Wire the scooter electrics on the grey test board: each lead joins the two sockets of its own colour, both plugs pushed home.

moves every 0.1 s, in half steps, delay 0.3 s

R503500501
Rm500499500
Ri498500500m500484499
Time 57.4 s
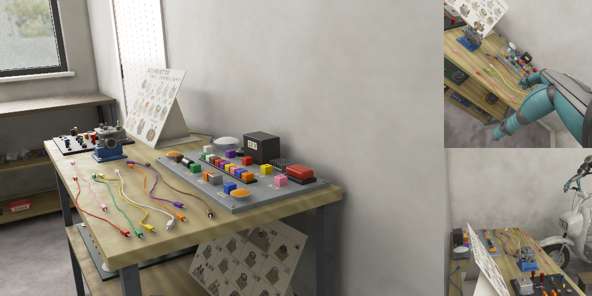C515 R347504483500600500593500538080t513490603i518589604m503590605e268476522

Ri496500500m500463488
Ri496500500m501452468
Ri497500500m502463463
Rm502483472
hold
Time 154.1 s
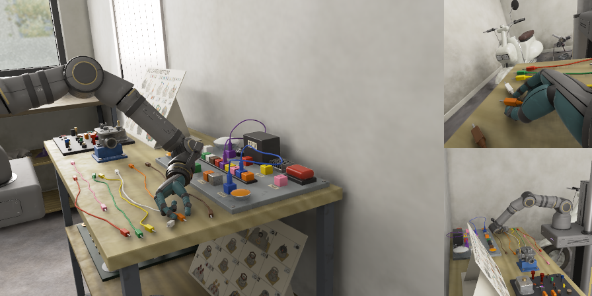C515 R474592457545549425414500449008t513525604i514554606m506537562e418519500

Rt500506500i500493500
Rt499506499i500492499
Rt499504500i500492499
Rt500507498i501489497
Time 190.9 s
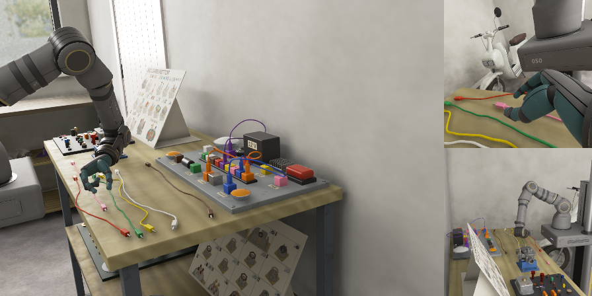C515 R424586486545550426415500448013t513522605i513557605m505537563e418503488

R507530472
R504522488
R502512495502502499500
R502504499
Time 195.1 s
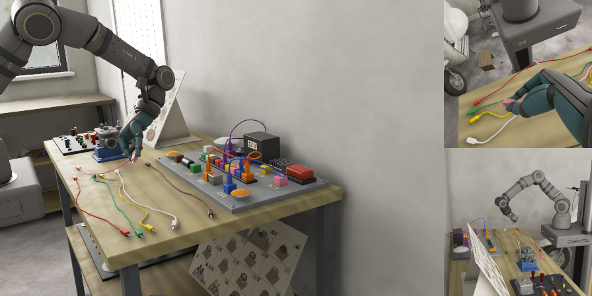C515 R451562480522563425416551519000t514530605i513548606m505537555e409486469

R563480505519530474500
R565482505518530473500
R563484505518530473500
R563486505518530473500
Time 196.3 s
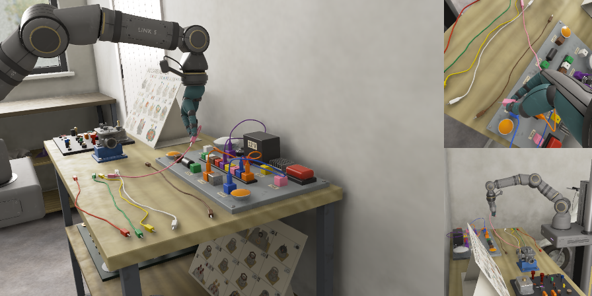C515 R486554484516578440478562575000t514530605i513548606m505537555e415493466

R563502505518530473500t500510497i502489496
R563506505519530474500t500512496i502487495
R561510506519530474500t500513496i502486495
R561512506518532473500t501514495i503485494m500501499
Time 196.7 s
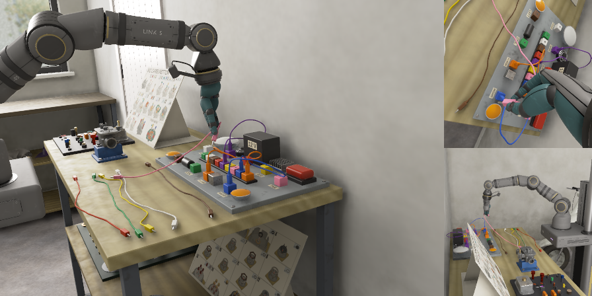C515 R499554485518582446504554584000t513530605i513548606m505537554e418497466

R561514506518532473500t501516495i503484494
R561516506518530473500
R561522504518530473500
R559526505520530472500t502516494i501483493
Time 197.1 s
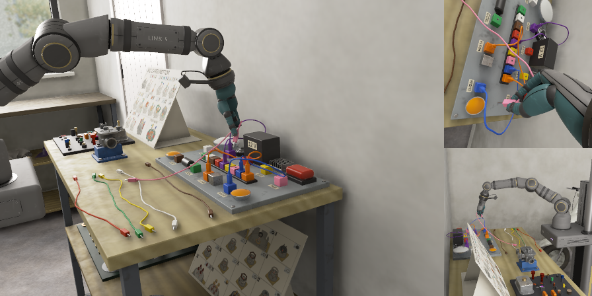C515 R510556486522585452530541586000t513530605i514548606m505538553e420501466

R554532504518530473500
R549538506518530473500
R544544504518530473500
R535548503517526475500
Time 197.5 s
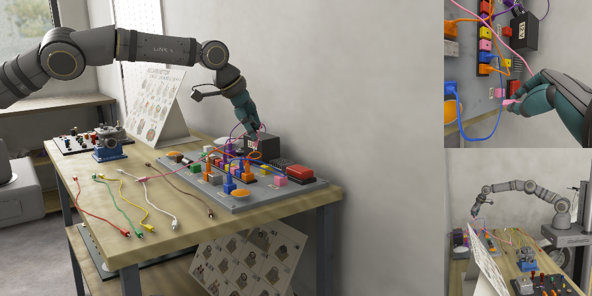C515 R522561488528587458553523582000t511531605i514547606m505538553e422505467

R524550502512522481500
R513540502507514489500
R505528502502506495500t503512496i502487495
R502514499t502508498i501491497
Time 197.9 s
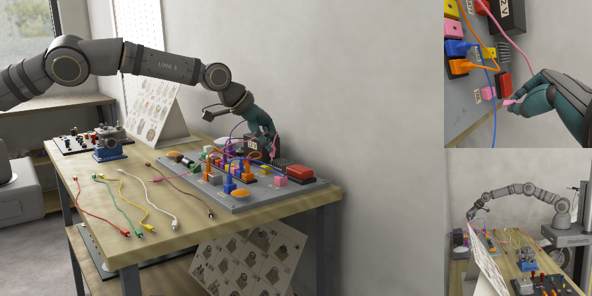C515 R530569489534586462569504572000t511530605i514547606m505538553e423509469

Rm500499501
hold
hold
hold
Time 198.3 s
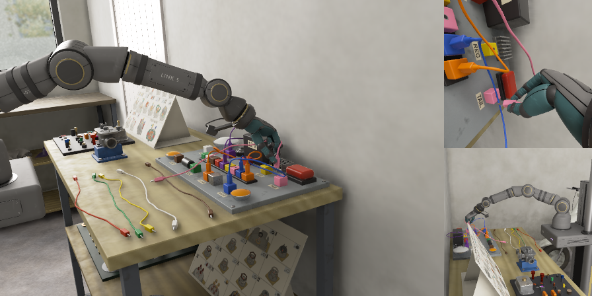C515 R531574489535586462573500569001t511530605i513548606m505538553e424510471

hold
hold
hold
hold
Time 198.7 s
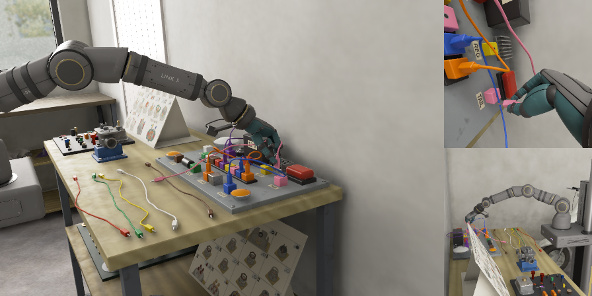C515 R531574489535586462573500569000t511529605i513548606m505537554e424510471

hold
hold
hold
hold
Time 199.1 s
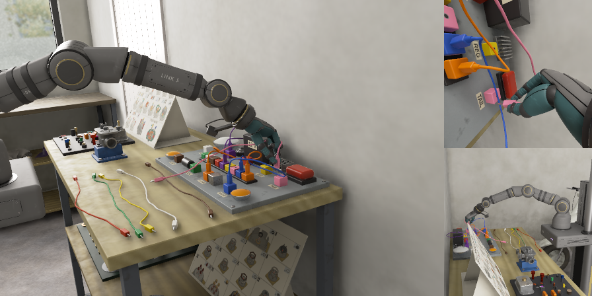C515 R531574489535586462573500569000t511529605i513548606m505537554e424510471

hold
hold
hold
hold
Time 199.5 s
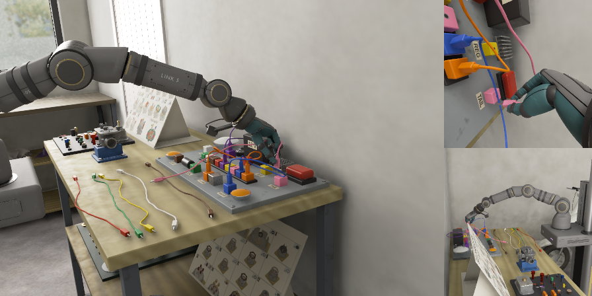C515 R531574489535586462573500569000t511529605i513548606m505537554e424510471

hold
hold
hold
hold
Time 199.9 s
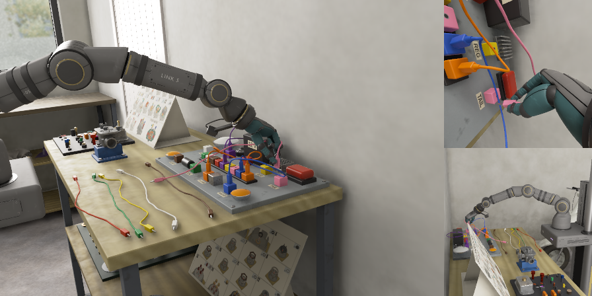C515 R531574489535586462573500569000t511529605i513548606m505537554e424510471

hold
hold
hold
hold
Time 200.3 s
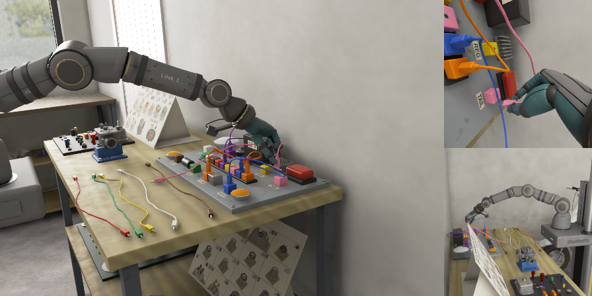C515 R531574489535586462573500569000t511529605i513548606m505537554e424510471

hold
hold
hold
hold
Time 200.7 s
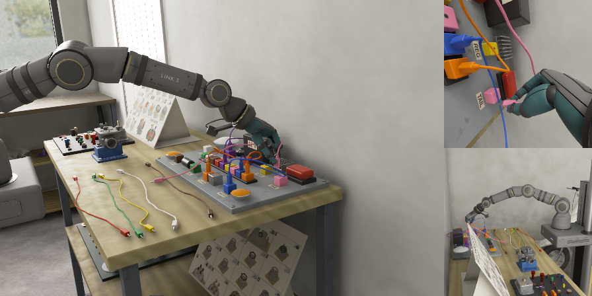C515 R531574489535586462573500569000t511529605i513548606m505537554e424510471

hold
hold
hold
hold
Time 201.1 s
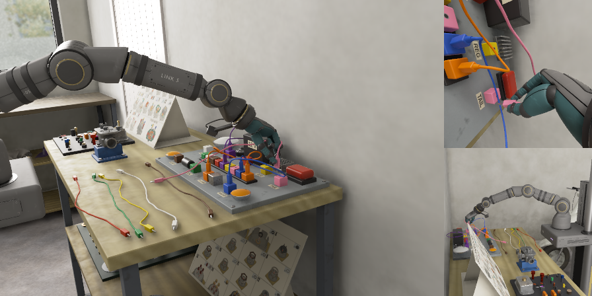C515 R531574489535586462573500569000t511529605i513548606m505537554e424510471

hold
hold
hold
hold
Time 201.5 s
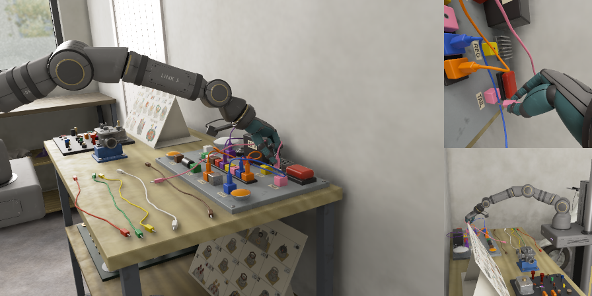C515 R531574489535586462573500569000t511529605i513548606m505537554e424510471

R500502500504500499500
R498506501507500495500
R497510499514500491500
R496512499519500489500
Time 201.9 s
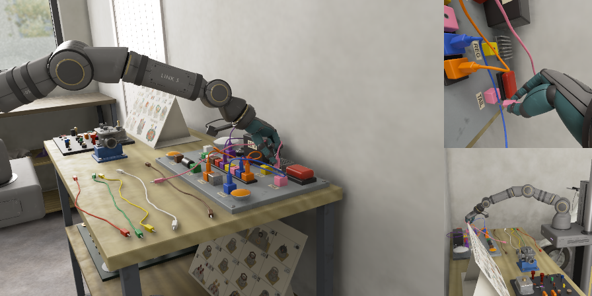C515 R531574489535586462573500569000t511529605i513548606m505537554e424510470

R498510501518500490500
R501506504513500494500
R504502505
R508500506504500499500
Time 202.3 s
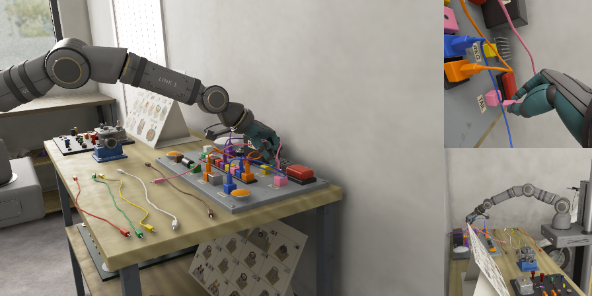C515 R531576489540587470572490568000t511529605i513548606m505537554e423509467

R516500509
R522500514
R524500515
R524498515
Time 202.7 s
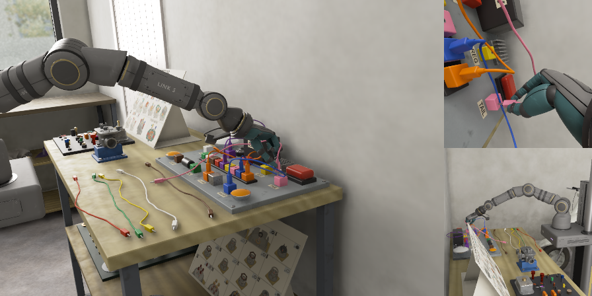C515 R532577490542587474572485568000t511529605i513548606m505537554e424511466

R518498511
R511498507
R503498501
R495498498
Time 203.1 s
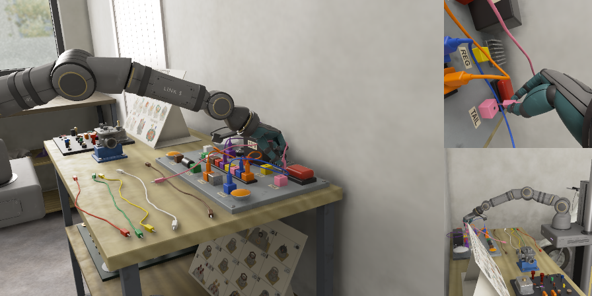C515 R537577493542587474572485568000t511529605i513548606m505537554e426518469

R486496490
R478494486
R478494486
R484496491
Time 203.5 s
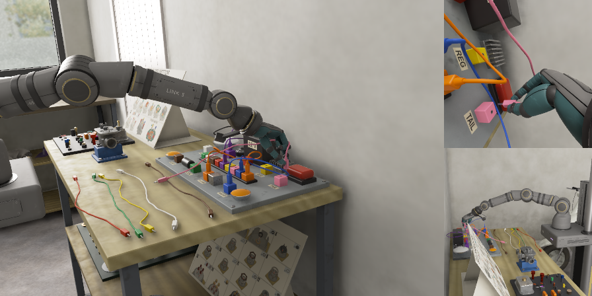C515 R537577493542587474572485568000t511529605i513548606m505537554e426516469

hold
hold
hold
R497498499
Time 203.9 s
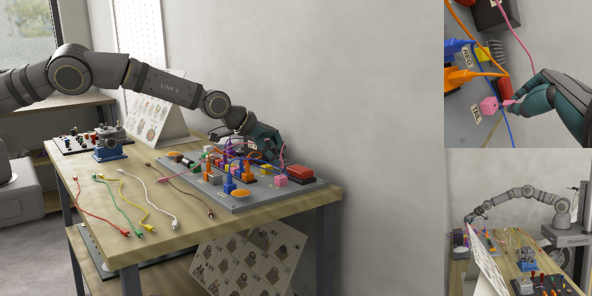C515 R533576491542587474572485568000t511529605i513548606m505537554e424511467

R496498499497500499500
R496500499
R498506501497500499500
R500508500
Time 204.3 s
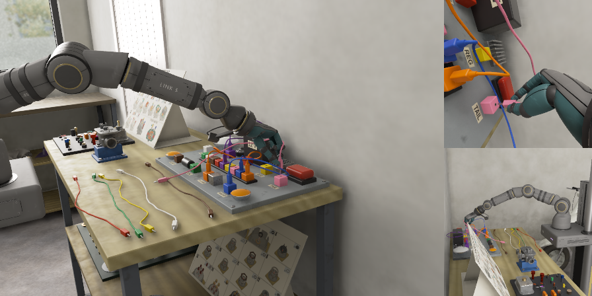C515 R533576491542587474572485568000t511529605i513548606m505537554e424510467

R503508501
R503506501
R502506499
R502506499
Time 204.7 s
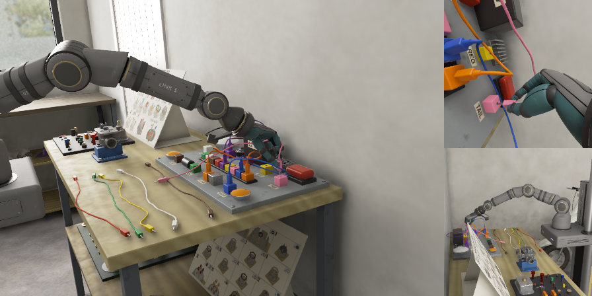C515 R533577491543586473572486568000t511529605i513548606m505537554e424511467

R500506500
R500506500
hold
Rt503511497i502489497m500500501
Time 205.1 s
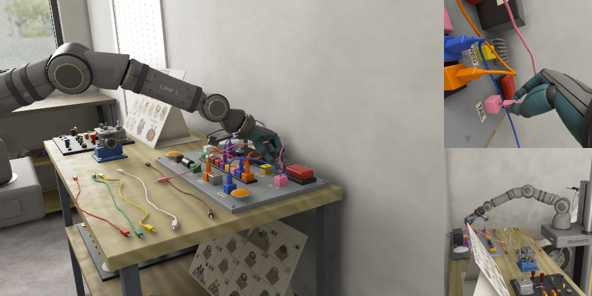C515 R533578491543586473572486568000t511529605i513548606m505537554e425512468

Rt503512496i502488496m500501500
Rt503513496i502486495
R500504500t503518493i503481492m500500499
R499510498t505526489i506473487
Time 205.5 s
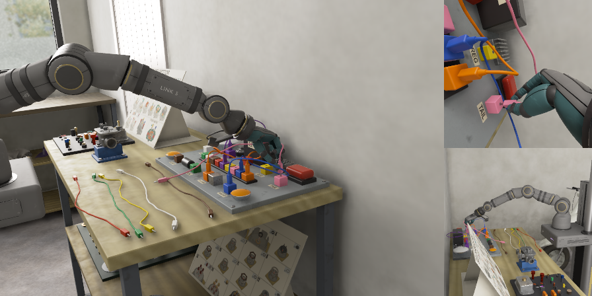C515 R533578491543586473572486568000t511530605i513548606m505537554e425512468

R499516496t505530485i506470483
R499520496
R498520494
R499522496
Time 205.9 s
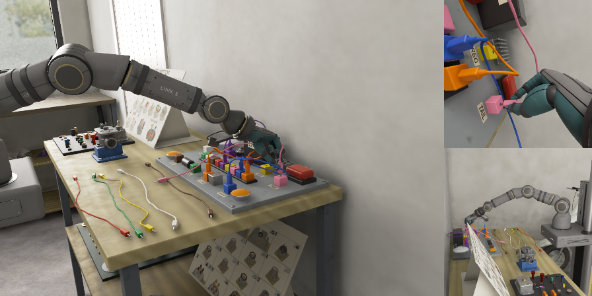C515 R533579491543586473572486568000t510531605i514547606m505538553e425512468

R500522494
R497524492
R497524492
R499520492
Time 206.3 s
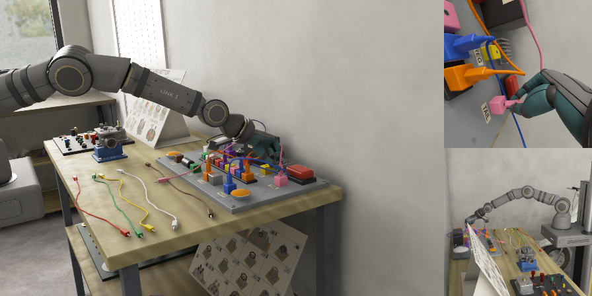C515 R533581491544586473572485568000t505533603i514547606m505538553e425513468

R501520491
R499522490
hold
R502516495
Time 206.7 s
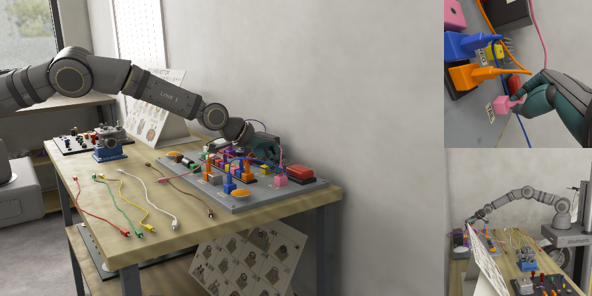C515 R533582491544586474572484568000t502534603i514546606m505538553e425514468

R506508498
R506502498
R505498496
hold
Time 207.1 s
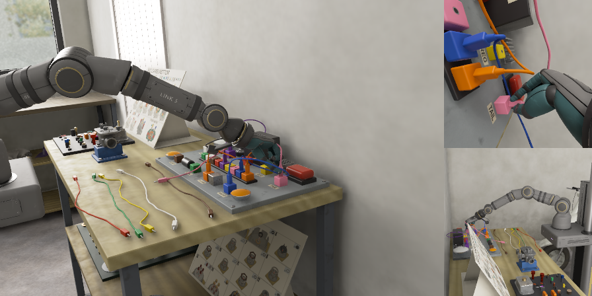C515 R533582491544586474572484568000t501534602i514545606m505538553e425514468

hold
R501496496t513527488
R497490499499498503500t512522491i503478488m500500501
R491476503501494508500t511507498i501493496m500499504
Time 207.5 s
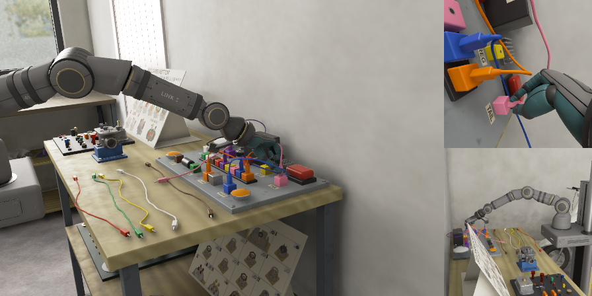C515 R533582491543586473572485568000t502533603i515544605m505538553e425514468

R481460511503490514500t508493501i499508499m500500505
R459440529505484520500t507490501i498512500m500499507
R439432543507480527500t505489501i497514501m500500506
R425440553507476533500t503493501i498508501m500500502
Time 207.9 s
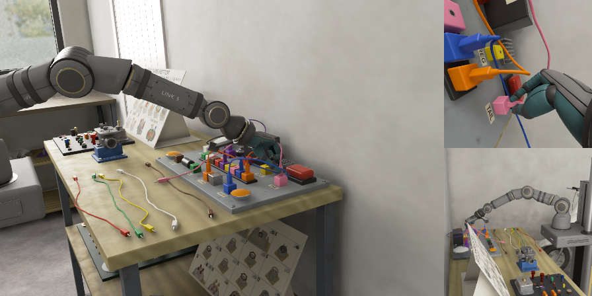C515 R532581491540588475571488569000t505531604i515546605m505537555e425512465

R420450555508476535500m500500502e481466477
R425462553509478531500
R437472543507482525500
R455484530504486518500
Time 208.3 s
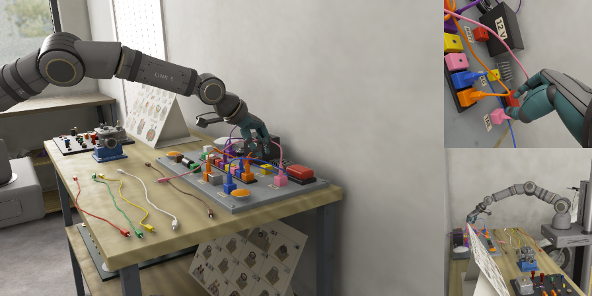C515 R520569500527595483563496578012t513522604i513557605m505537561e421504461

R472490518502492512500
R486496509
hold
hold
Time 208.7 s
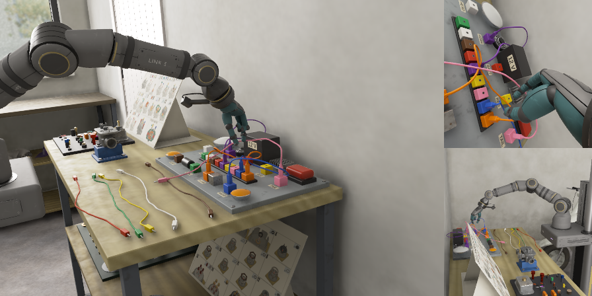C515 R509564507515598488554502584012t513522605i512557605m505536562e420501460

hold
B500499500
B500491500
B500477500
B500462500
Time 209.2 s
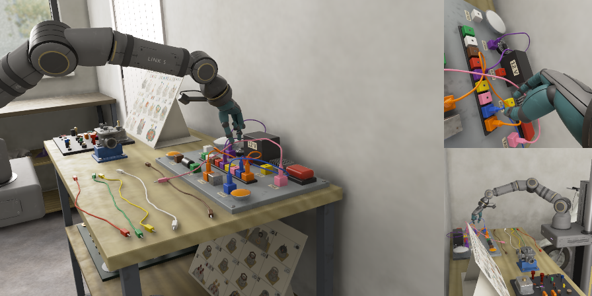C515 R508564508513598489553502585012t513522605i512557605m505536562e420501460

B500450500
B500444500
B500444500
B500449500
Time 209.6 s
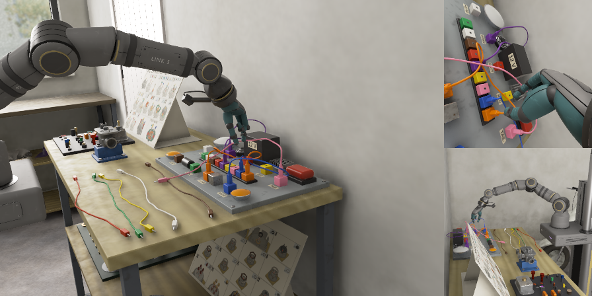C515 R513564498513598489553502585012t513522605i512557605m505536562e426501447

B500459500
B500474500
B500490500
hold
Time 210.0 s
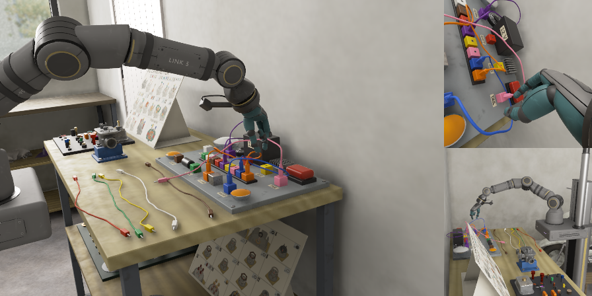C515 R525564478513599489553502585012t513522605i512557605m505536562e437501428

hold
hold
hold
hold
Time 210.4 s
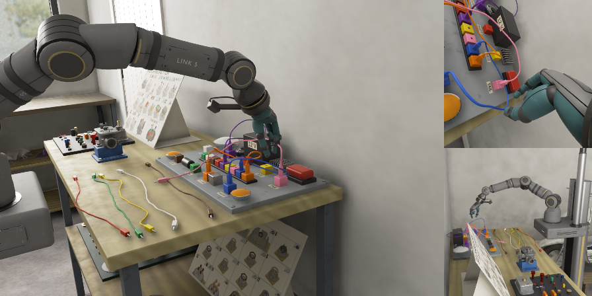C515 R526564475513598489553502585012t513522605i512557605m505536562e438501426

hold
R493500505501498502500
R483502512502496506500
R468504524503490514500
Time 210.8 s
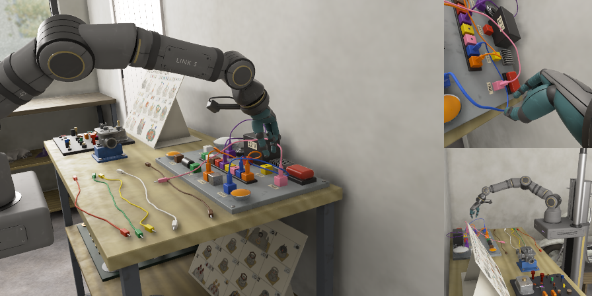C515 R526564474513598489553502585012t513522605i512557605m505536562e438501426

R454504537505486521500
R439508549507480527500
R427510557509476533500
R422512561510474535500
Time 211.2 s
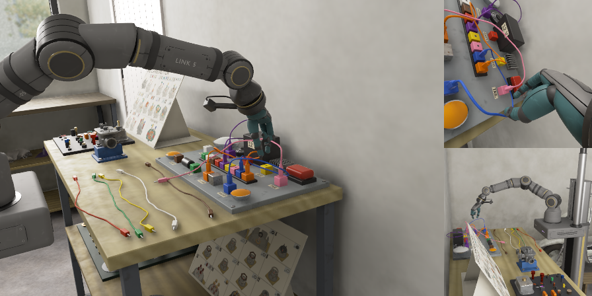C515 R521565478506599491548505587012t513522605i512557605m505536562e438501426

R420512562510474535500
R420516562510474535500
R418516562509474537500
R420520562509474537500
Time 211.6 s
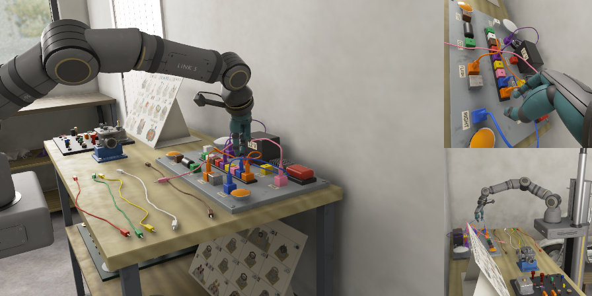C515 R506567490486599496532508594012t513522605i512557605m505536562e440504428

R420522562509476537500
R420526562510476535500
R422530561510474535500
R423538559511474537500
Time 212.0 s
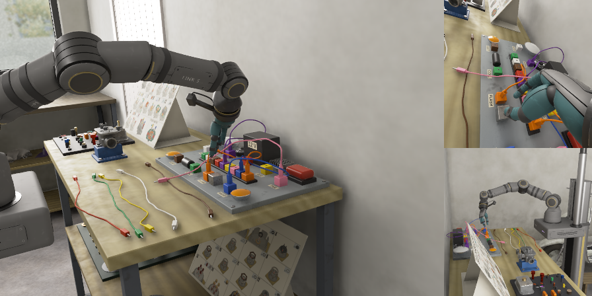C515 R490571501464593497514508599012t513522605i512557605m505536562e442510433

R427546553508476535500
R442550539508480529500
R458548525505484521500
R474536511505490513500
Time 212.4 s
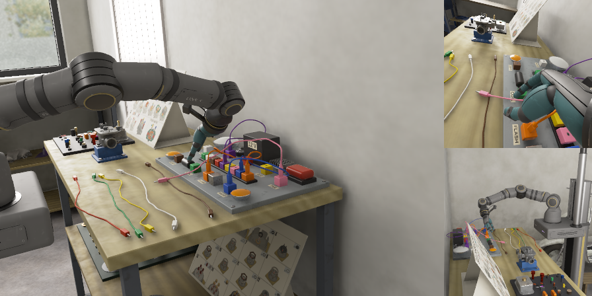C515 R474577512444583495496504600012t513522605i512557605m505536562e445520441

R487522505
R496510499
hold
hold
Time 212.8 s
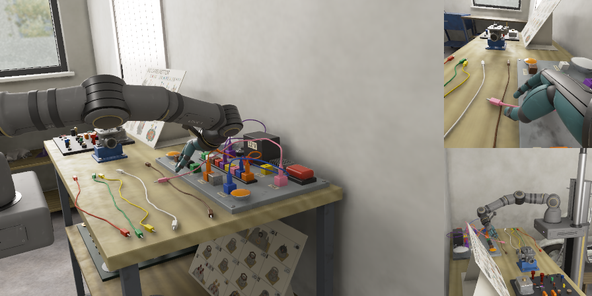C515 R468584516436576492488500599012t513522605i512557605m505536562e445528446

hold
R492502501
R480508503499502503500
R463516504499504504500
R455524505499504504500e501494466
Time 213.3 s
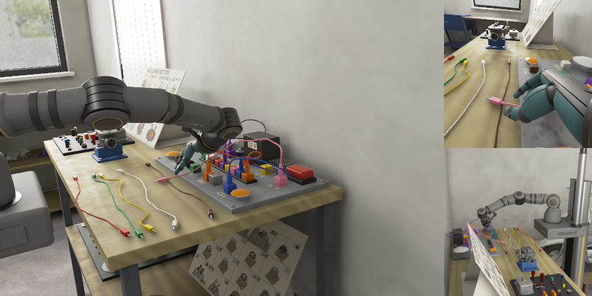C515 R467585516436577493488500599012t513522605i512557605m505536562e445528446

R461528503499504504500
R473528503
R487524500
R496514499
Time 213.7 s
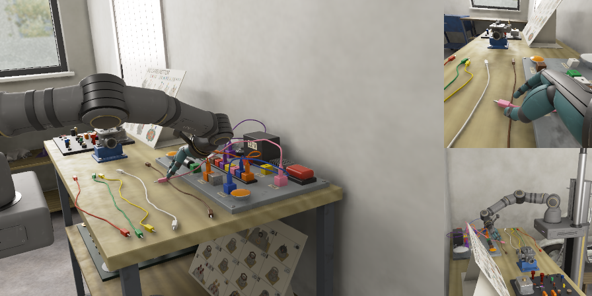C515 R460589516434575494491500600012t513522605i512557605m505536562e446527441

hold
Ri500499500
Rt499506500i500495500
hold
